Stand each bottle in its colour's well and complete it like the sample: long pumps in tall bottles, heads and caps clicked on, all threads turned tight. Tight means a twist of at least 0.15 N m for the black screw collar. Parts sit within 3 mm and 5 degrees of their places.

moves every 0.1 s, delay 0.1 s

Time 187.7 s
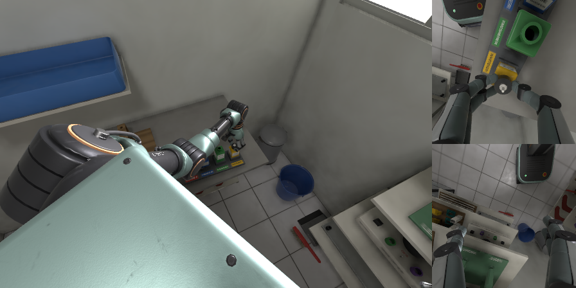C555 R630628230500600500423500564126t500425646i512574647m488574647e613569152 L523690380503600497435504576020t500520645i512482646m488482645e478616317 E540555

L499500501500556500500
L499500501500556500500
L499500501500554500500
L499500500500534500500
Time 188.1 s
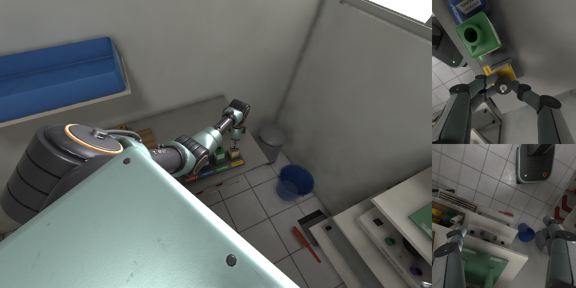C555 R630628230500600500423500564126t500425646i512574647m488574647e613569152 L523690380500600495511505599020t500520645i512482646m488482645e480614318 E540555

hold
hold
hold
L498500500500501500500t500492497i500506498m500506498
Lt500500501i500501500m500501500
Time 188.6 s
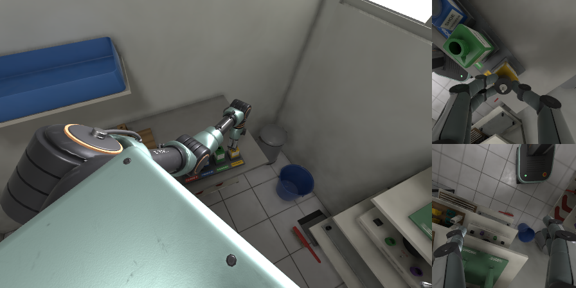C555 R630628230500600500423500564126t500425646i512574647m488574647e613569152 L524690380498600496540505591020t500520645i512482646m488482645e481613318 E540555

Lt500501500i500499500m500499500
L499500500500495500500t500502500i500497500m500497500
L498500499500476500500t500503499i500496500m500496500
L498499499501455499500
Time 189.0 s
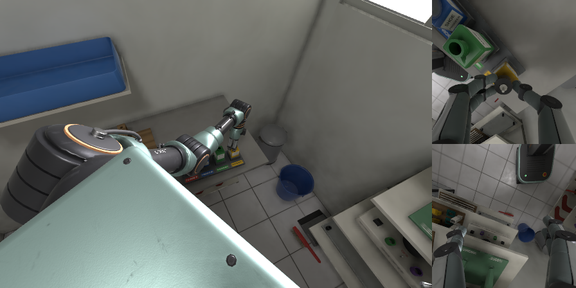C555 R630628230500600500423500564126t500425646i512574647m488574647e613569152 L523690380498600496539505592024t500522645i512480646m488481646e481613319 E540555

L498499499501443499500
L499499499500441500500t500501500i500498500m500499500
L499498499500442500500t500501500i500498500m500498500
L499499499500442500500
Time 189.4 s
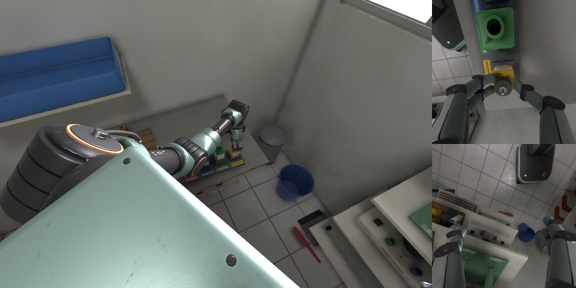C555 R630627230500600500423500564126t500425646i512574647m488574647e613569152 L523690380502600496468504595030t500524645i512477646m488478646e479615317 E540555

L499499499500441500500t500501501m500498501
L499499500500440500500i500499500
L499499499500441500500
L499499499500442500500
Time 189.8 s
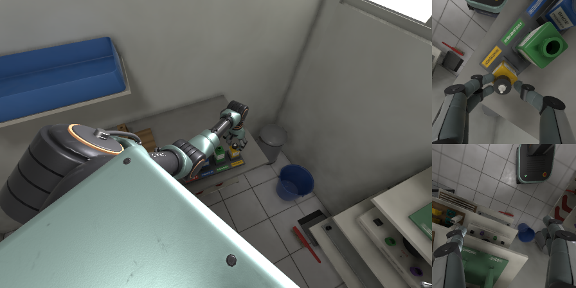C555 R630628229500600500423500564126t500425646i512574647m488574647e613569152 L523690380503600498413504549033t500525645i512476646m488475646e477616316 E540555

L500499499500442500500
L500499499500442500500
L499499499500441500500
L499499499499442500500
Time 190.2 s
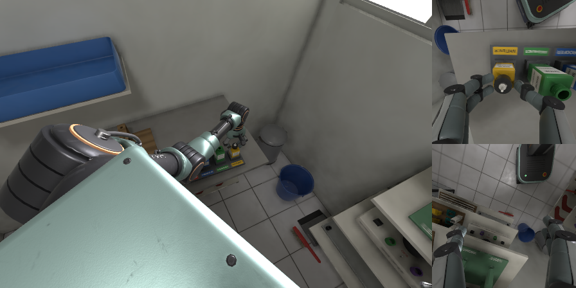C555 R630628230500600500423500564126t500425646i512574647m488574647e613569152 L524690380503600502409503458033t500526646i512475647m488475647e477617314 E540555

L499499499499441500500
L500499500499441500500
L500499500500442500500
L500499500500441500500
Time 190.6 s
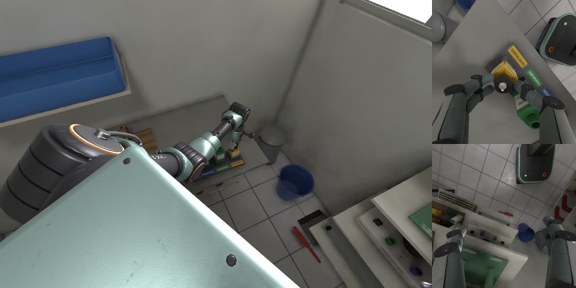C555 R630628230500600500423500564126t500425646i512574647m488574647e613569152 L524690380501600502471502404033t500526646i512475647m488475647e478617314 E540555

L499499499499441499500
L499499500499442499500
L499500500499441499500
L499499500500441500500
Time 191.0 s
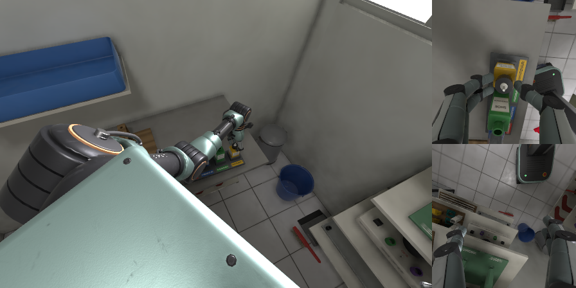C555 R630628230500600500423500564126t500425646i512574647m488574647e613569152 L524690380500600501552501415033t500526646i512475647m488475647e479616315 E540555

L499499500500441500500
L499499500500442499500
L499499500500442499500
L499499501500441499500
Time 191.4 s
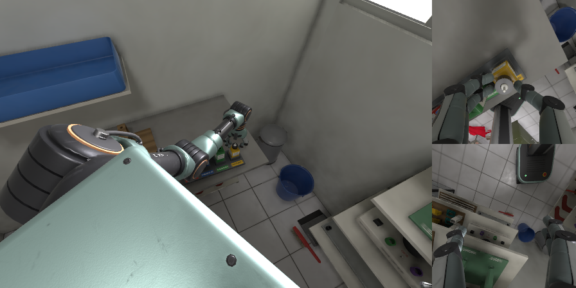C555 R630628229500600500423500564126t500425646i512574647m488574647e613569152 L524690380499600501598501482033t500526646i512475647m488475647e480616315 E540555

L499499501500442499500
L498499500500445499500
L498499500500464500500
hold
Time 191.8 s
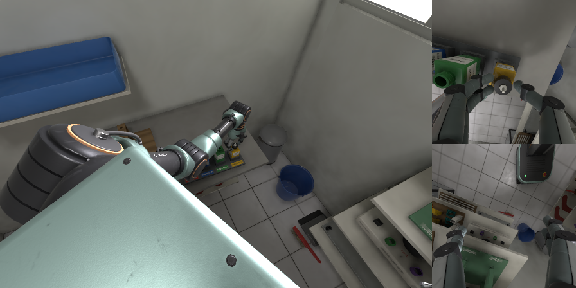C555 R630628229500600500423500564126t500425646i512574647m488574647e613569152 L524690380500600500580499560033t500526646i512475647m488475647e479616316 E540555

hold
hold
Lt500495500i500504500m500504500
Lt500489500i500512500m500512500
Lt500495498i500503499m500503499
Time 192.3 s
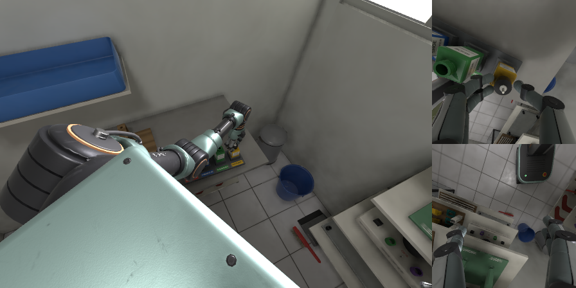C555 R630628229500600500423500564126t500425646i512574647m488574647e613569152 L524690381500600500572500569032t500525646i512476647m488476647e480616316 E540555

Lt500499500i500502500m500501500
Lt500494498i500503499m500505498
Lt500488496i500509497m500511497
Lt500482493i500513495m500515495
Lt500482493i500514496m500516495
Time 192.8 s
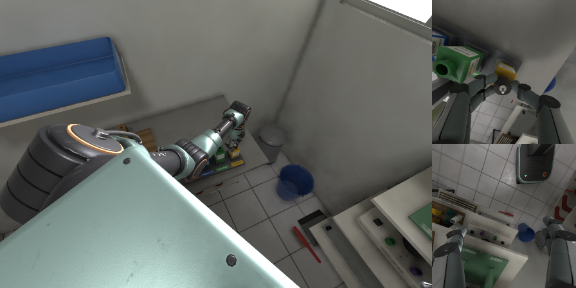C555 R630628229500600500423500564126t500425646i512574647m488574647e613569152 L524690381500600500573500569021t500519645i512482646m488480647e480616316 E540555

L499499499500503500500i500513496
L499499499500523500500
L500498498500545500500
L500498498500556500500
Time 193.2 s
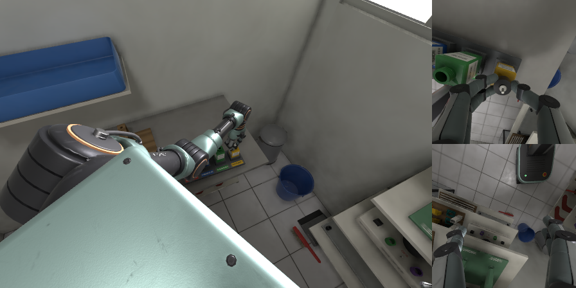C555 R630628230500600500423500564126t500425646i512574647m488574647e613569152 L524690380500600500581500559020t500518645i512483646m488480647e480616316 E540555

L499499498500559500500
L498499499500559500500
L498499499500559500500
L498499499500558500500
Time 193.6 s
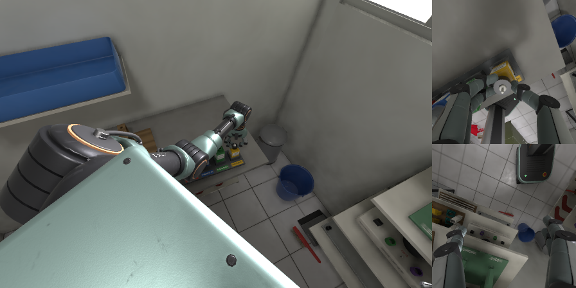C555 R630628230500600500423500564126t500425646i512574647m488574647e613569152 L524690380500600500596500471020t500518645i512483646m488480647e480616315 E540555

L498500499500559500500
L498500499500560500500
L498499499500559500500
L498499499500558500500
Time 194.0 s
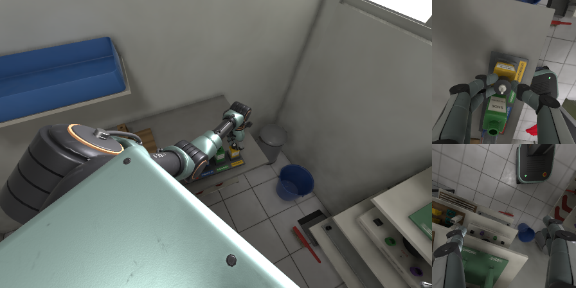C555 R630628229500600500423500564126t500425646i512574647m488574647e613569152 L524690380500600500542500409020t500518645i512483646m488480647e479616315 E540555

L498499499500559500500
L497499500500559500500
L497499500500559500500
L498500500500558500500
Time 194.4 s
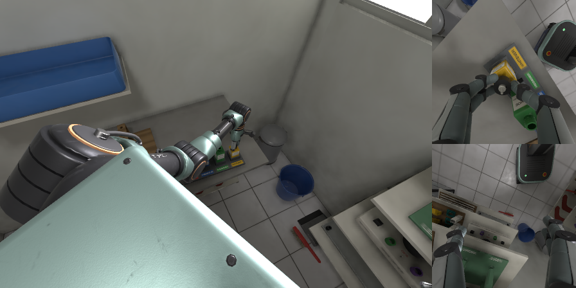C555 R630628229500600500423500564126t500425646i512574647m488574647e613569152 L524690380500600500460500408020t500518645i512483646m488480647e479616315 E540555

L498500500500559500500
L498499501500559500500
L498499501500559500500
L499499501500559500500
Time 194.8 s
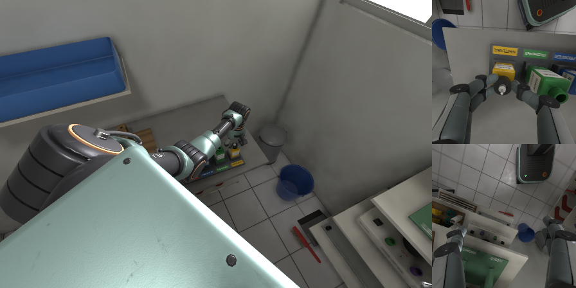C555 R630628229500600500423500564126t500425646i512574647m488574647e613569152 L523690380500600500405500469020t500518645i512483646m488480647e479616315 E540555

L499499500500559500500
L499499500500559500500
L499499500500558500500
L499499501501558500500
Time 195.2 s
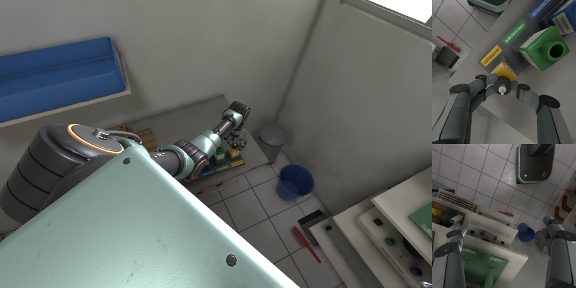C555 R630628230500600500423500564126t500425646i512574647m488574647e613569152 L524690380500600500409500542020t500518645i512483646m488480647e479616316 E540555

L499499501501558500500
L500499500500559500500
L500499500500560500500
L500499500500559500500
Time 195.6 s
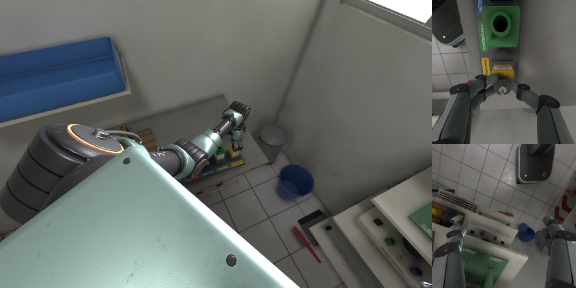C555 R630628230500600500423500564126t500425646i512574647m488574647e613569152 L524690380500600500470500596020t500518645i512483646m488480647e479616316 E540555

L500499499501556500500
L499499499501536500500
L499499499500515500500
hold
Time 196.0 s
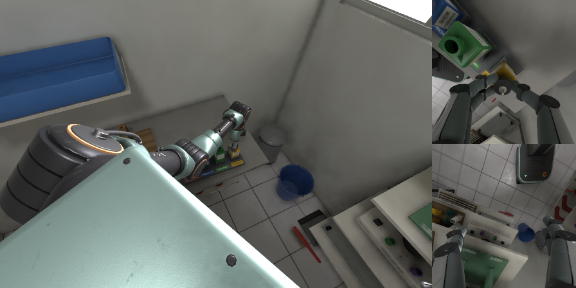C555 R630628229500600500423500564126t500425646i512574647m488574647e613569152 L524690380500600500542500591020t500518645i512483646m488480647e480616316 E540555

L499499500
hold
Lt500487495i500510496m500511496
Lt500496499i500504499m500504499
L499499499500501500500t500501500i500499500m500499500
Lt500502500i500498500m500498500
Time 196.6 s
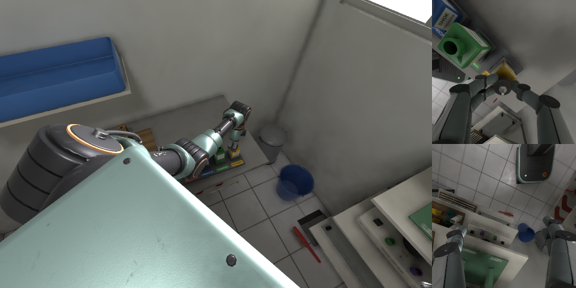C555 R630628229500600500423500564126t500425646i512574647m488574647e613569152 L524690380500600500543500590021t500519645i512482646m488480647e480615316 E540555

L499499499500496499500t500503500i500497500m500497500
L498499500500476499500t500503500i500496500m500496500
L498500500500454500500t500504500i500495500m500496500
L498499500500443500500m500498500
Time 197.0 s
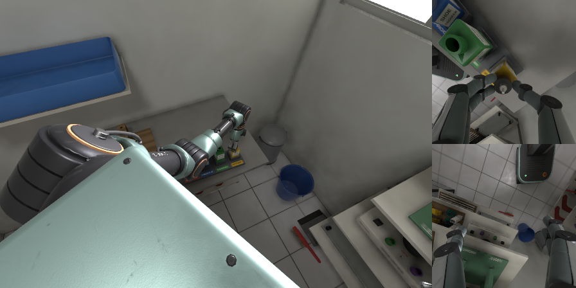C555 R630628229500600500423500564126t500425646i512574647m488574647e613569152 L524690380500600500531500595028t500523646i512479646m488477647e479616316 E540555

L498499500500441500500t500502500
L498499499500441500500
L498499499500441500500
L498499499500441500500
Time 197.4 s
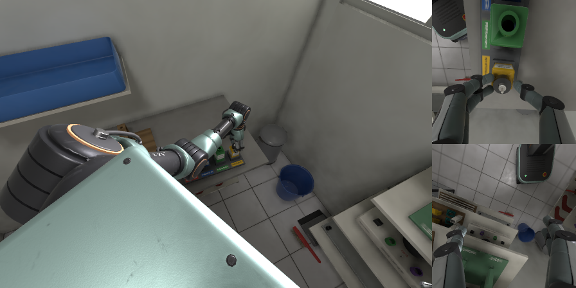C555 R630628229500600500423500564126t500425646i512574647m488574647e613569152 L524690380500600500451500587033t500526646i512475646m488475647e479616316 E540555

L498499499500441499500
L498499499500442499500
L498500499500441500500
L499499499499441500500
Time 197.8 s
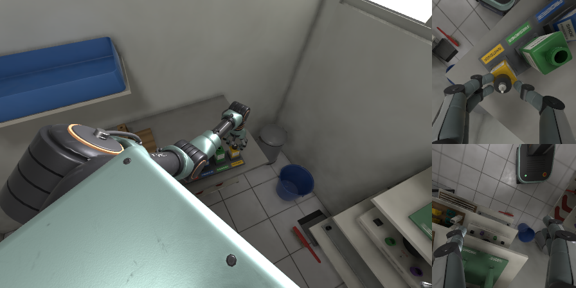C555 R630628229500600500423500564126t500425646i512574647m488574647e613569152 L524690380501600500402501522033t500526646i512475646m488475647e479616315 E540555

L499499499500441499500
L499499499500440500500
L499500498500441500500
L500499499500442499500
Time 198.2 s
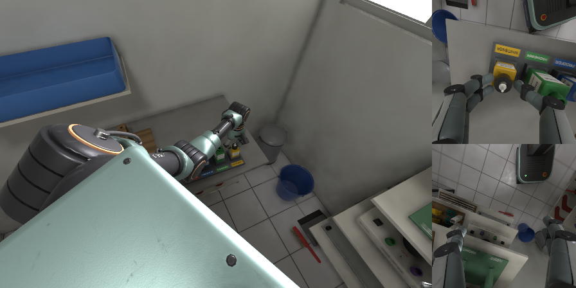C555 R630628229500600500423500564126t500425646i512574647m488574647e613569152 L523690380501600501414501450033t500526646i512475646m488475647e479616315 E540555

L499499499500441499500
L499499499500441500500
L499499499499441500500
L500499499500442499500
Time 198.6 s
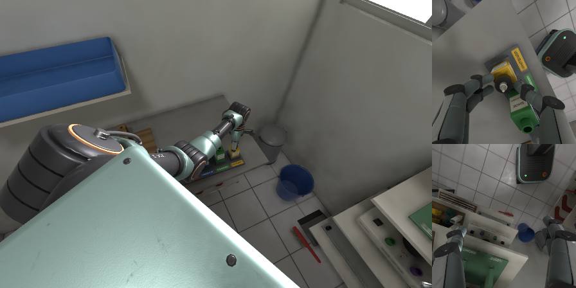C555 R630628230500600500423500564126t500425646i512574647m488574647e613569152 L524691380500600501491501400033t500526646i512475646m488475647e479616315 E540555

L500499500500441499500
L500499500500440500500
L500499501499440500500
L500499500500440500500
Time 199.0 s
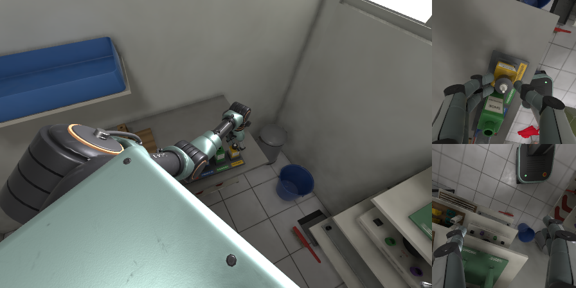C555 R630628230500600500423500564126t500425646i512574647m488574647e613569152 L524690380500600501568500426033t500526646i512475646m488475647e479616315 E540555

L499499500500442500500
L499499500500442499500
L498499501500442499500
L498499501500442500500
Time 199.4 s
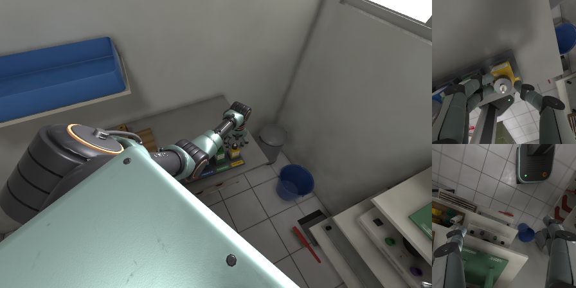C555 R630628229500600500423500564126t500425646i512574647m488574647e613569152 L524690380500600500600500493033t500526646i512475646m488475647e480616316 E540555

L498499500500444500500
L499499500500464500500
hold
hold
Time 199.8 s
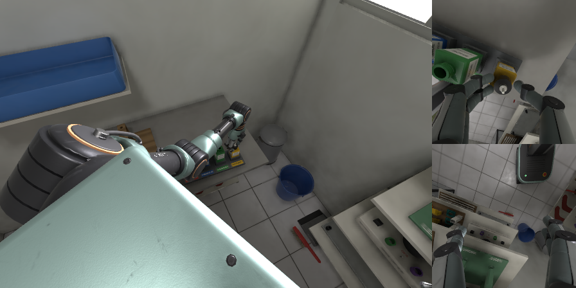C555 R630628229500600500423500564126t500425646i512574647m488574647e613569152 L524691380500600500574500568033t500526646i512475646m488475647e480616316 E540555

L499499499500500500500
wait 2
Lt500495499i500504500m500505499
Lt500489500i500512501m500512500
Lt500495499i500503500m500504499
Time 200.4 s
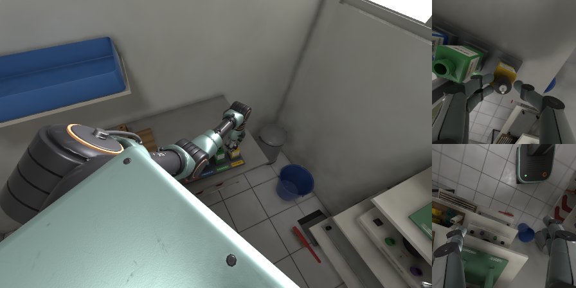C555 R630628230500600500423500564126t500425646i512574647m488574647e613569152 L524690380500600500572500569033t500525646i512475646m488475647e480616316 E540555

Lt500501500i500502500m500501500
Lt500494498i500505498m500505498
Lt500487496i500510497m500511497
Lt500481493i500514495m500515495
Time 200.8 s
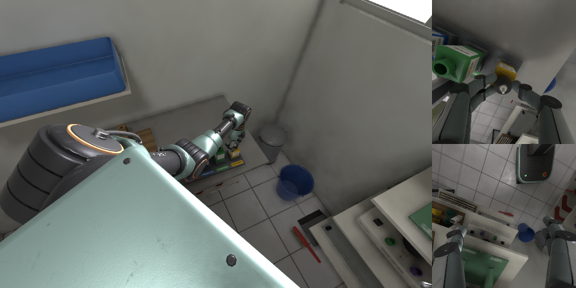C555 R630628229500600500423500564126t500425646i512574647m488574647e613569152 L524690380500600500572500569024t500521645i512481647m488480647e480616316 E540555

hold
L499499500500504500500
L499499500500523500500
L499499499500545500500
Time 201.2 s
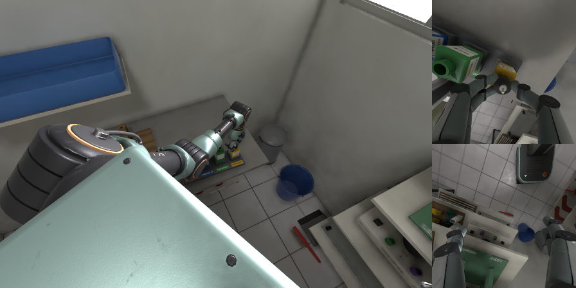C555 R630628230500600500423500564126t500425646i512574647m488574647e613569152 L524691380500600500574500568020t500519645i512482647m488481647e480615316 E540555

L498499498500557500500
L498499498500559500500
L498500499500559500500
L498500499500558500500
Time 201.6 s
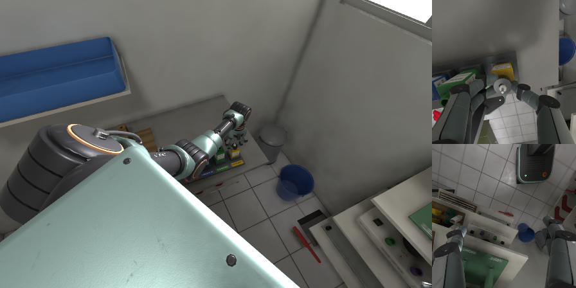C555 R630628229500600500423500564126t500425646i512574647m488574647e613569152 L524691380500600500600500502020t500519645i512482647m488481647e480616316 E540555

L498499499500559500500
L498500499500560500500
L498500499500559500500
L498500499500559500500
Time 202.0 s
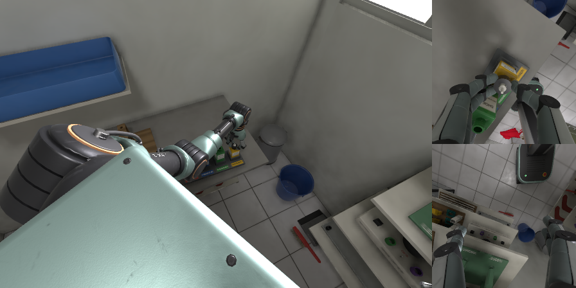C555 R630628230500600500423500564126t500425646i512574647m488574647e613569152 L524691380500600500568500427020t500519645i512482647m488481647e480616315 E540555

L497499500500559500500
L497499500500559500500
L497500500500559500500
L498500500500559500500
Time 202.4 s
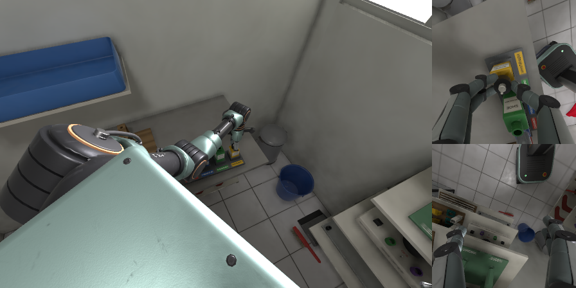C555 R630628230500600500423500564126t500425646i512574647m488574647e613569152 L524691380500600500501500400020t500519645i512482647m488481647e479616315 E540555

L498500500500559500500
L498500501500560500500
L498500501500560500500
L498499501500559500500
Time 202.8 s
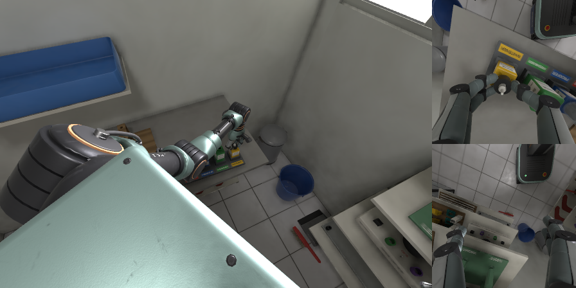C555 R630628230500600500423500564126t500425646i512574647m488574647e613569152 L524691380500600500419500441020t500519645i512482646m488481647e479616316 E540555

L498499501500558500500
L499499501500558500500
L499500500500560500500
L499500500500559500500
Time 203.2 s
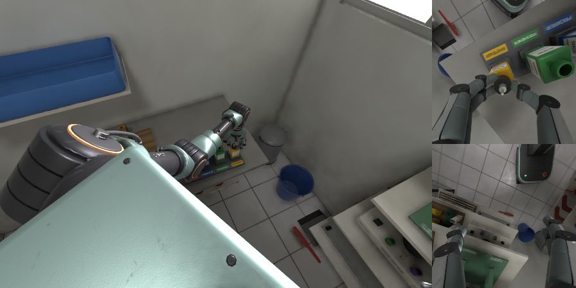C555 R630628230500600500423500564126t500425646i512574647m488574647e613569152 L523691380500600500402500521020t500519645i512482646m488481647e479616316 E540555

L499499500500560500500
L500499501500560500500
L500499500500559500500
L500499500500559499500
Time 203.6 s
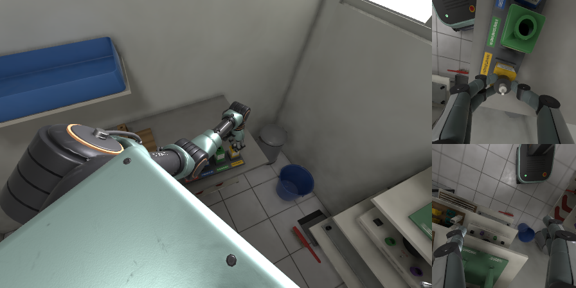C555 R630628230500600500423500564126t500425646i512574647m488574647e613569152 L524691381500600500451500587020t500519645i512482646m488481647e480615316 E540555

L499500499500559499500
L499500500500556500500
L499499499501534500500
L499499499501515500500
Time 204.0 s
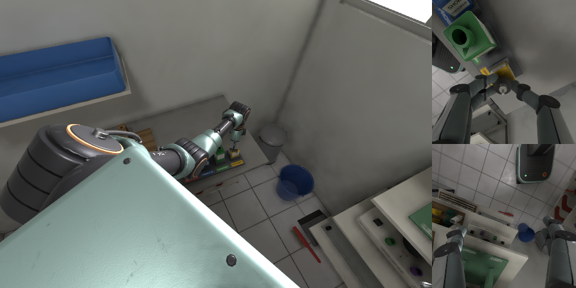C555 R630628230500600500423500564126t500425646i512574647m488574647e613569152 L524691381500600499531501595020t500519645i512482646m488481647e480615317 E540555

L499499499500503500500
L499499500
hold
Lt500487495i500510497m500511497
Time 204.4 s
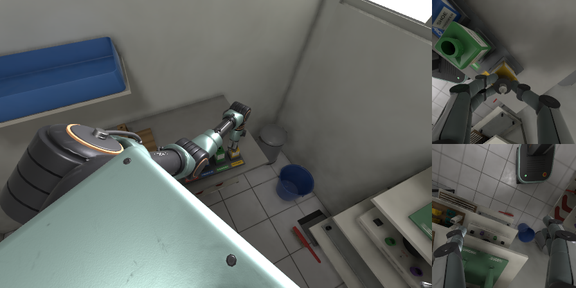C555 R630628229500600500423500564126t500425646i512574647m488574647e613569152 L524691380500600500543500590020t500519645i512482646m488481647e480615316 E540555

Lt500496499i500503499m500504499
L498499500500501500500t500501500i500499500m500499500
Lt500502500i500498500m500498500
L499499499500496500500t500503500i500497500m500497500
L499499499500476500500t500504500i500496500m500496500
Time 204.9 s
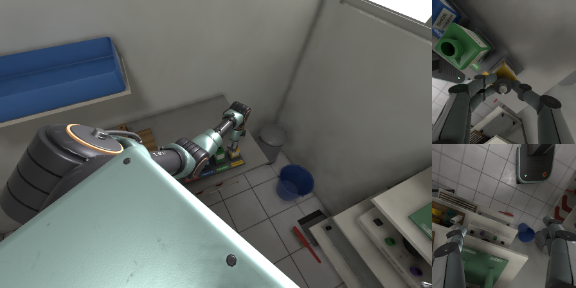C555 R630628230500600500423500564126t500425646i512574647m488574647e613569152 L524691381500600500543500590024t500521646i512480647m488479647e480615317 E540555

L498500499500455500500t500504500i500495500m500496500
L498500500500445500500t500503500
L498499500500442499500i500498500m500499500
L498498500500442499500
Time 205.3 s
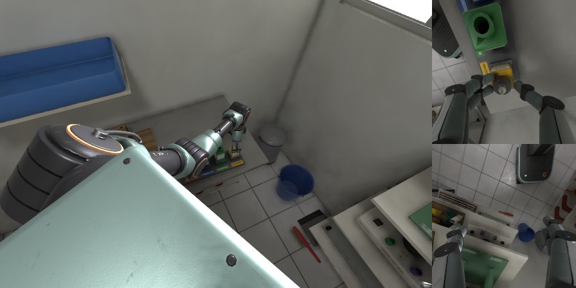C555 R630628230500600500423500564126t500425646i512574647m488574647e613569152 L524691381500600500482500598033t500525646i512475647m488475647e480615316 E540555

L497499499500441500500
L498499499500442500500
L499499499500442500500
L499499499500441500500
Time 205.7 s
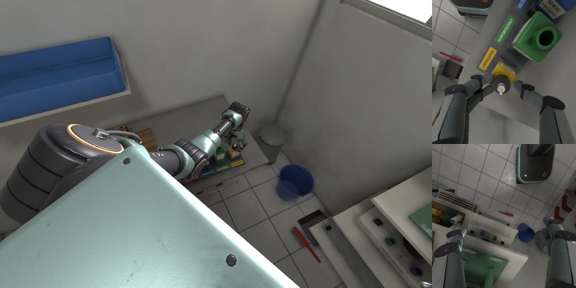C555 R630628229500600500423500564126t500425646i512574647m488574647e613569152 L523691380500600500415500553034t500526646i512475647m488475647e479616316 E540555

L499499499500441500500
L499499498500443500500
L499499498500442500500
L499499499500443500500
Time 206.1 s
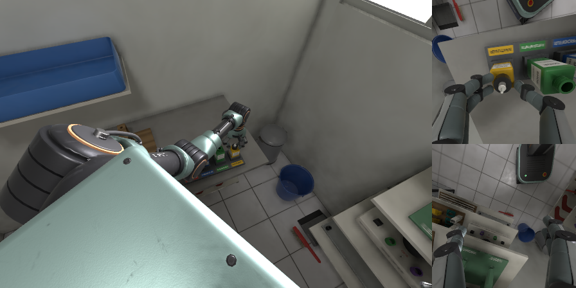C555 R630628229500600500423500564126t500425646i512574647m488574647e613569152 L524691380500600500404500472034t500526646i512475647m488475647e479616316 E540555

L499499499500442499500
L499499499500442499500
L499499499500442500500
L499499499500442500500
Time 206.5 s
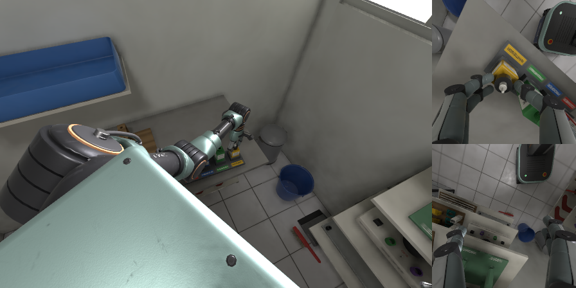C555 R630628230500600500423500564126t500425646i512574647m488574647e613569152 L524691380500600500455500410034t500526646i512475647m488475647e479616315 E540555

L500499499500441500500
L500500499500442500500
L500499500500443499500
L500499500500442499500
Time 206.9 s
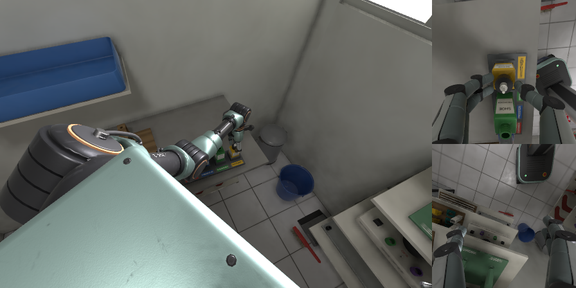C555 R630628230500600500423500564126t500425646i512574647m488574647e613569152 L524691380500600500537500407034t500526646i512475647m488475647e480616315 E540555

L499499501500443500500
L499499500500443500500
L499499500500442500500
L499499500500442500500
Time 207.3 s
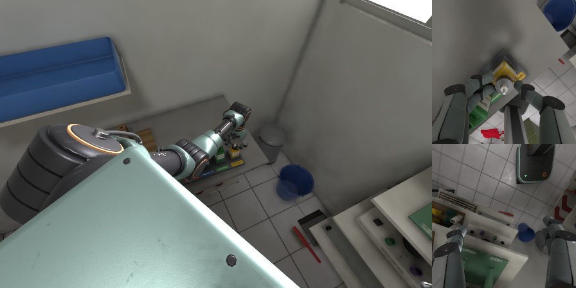C555 R630628229500600500423500564126t500425646i512574647m488574647e613569152 L524691380500600500593500465034t500526646i512475647m488475647e480616316 E540555

L499499501500446500500
L499499500500466500500
L499499500500486500500
hold
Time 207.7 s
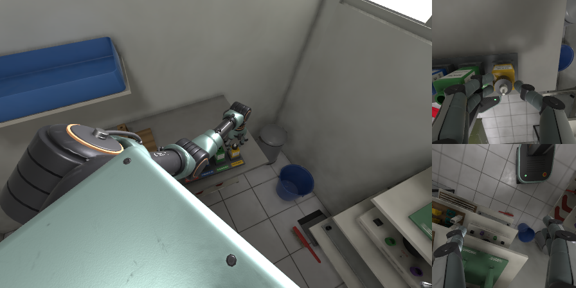C555 R630628230500600500423500564126t500425646i512574647m488574647e613569152 L524691380500600500597500523034t500526646i512475647m488475647e480615316 E540555

hold
Lt500495500i500505500m500505500
Lt500488500i500512500m500512500
Lt500494498i500505498m500505498
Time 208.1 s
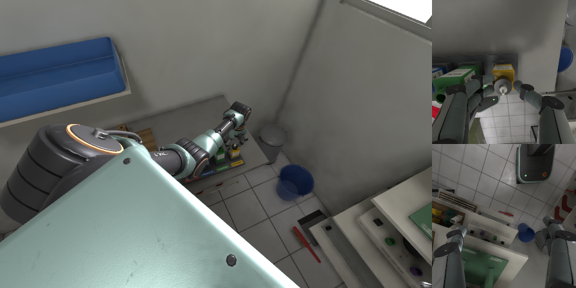C555 R630628229500600500423500564126t500425646i512574647m488574647e613569152 L524691380500600500596500526032t500525646i512476647m488476647e480615316 E540555

Lt500487495i500510496m500511496
Lt500479490i500514494m500517493
Lt500481492i500513496
L498499499500504499500t500486495i500508498m500514496
